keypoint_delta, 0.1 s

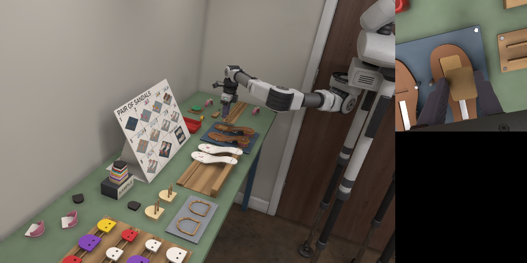R 218 681 1490, -1 100 -1, 38 1 92, 33. Base. Camera 761, 5 47 88, 99 -11 0

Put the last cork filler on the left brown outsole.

R479500449503500504499500496
